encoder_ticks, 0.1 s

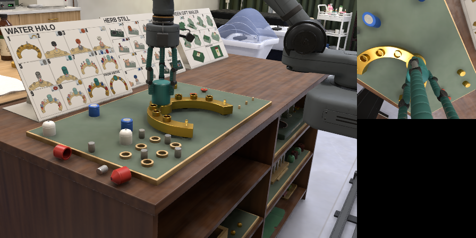R joints -15 -1 35 90 -17 64 -98, 601 152 94, 0 0 -100, 99 11 0, 57. Torso joints 704. Base. Camera -81 1084 426, 51 -78 -35, -83 -56 4
1883,2032,2452,3069,1852,2780,935,57,704,0,0,2048

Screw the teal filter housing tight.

1850,2078,2451,3070,1853,2778,1201,52,704,0,0,2048
